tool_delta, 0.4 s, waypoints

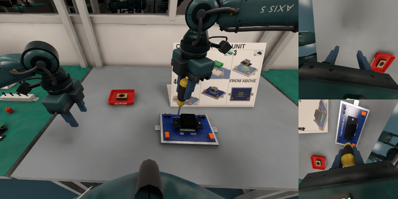R 110 245 299, 0 100 -1, 42 -1 -91, 29. L -245 328 269, 0 100 0, 4 0 100, 56. Base. Head 0 43. Camera 1249, 0 68 73, 100 0 0

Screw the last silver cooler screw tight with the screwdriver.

R501499491500500510471 L500501500500500500500 B500500500
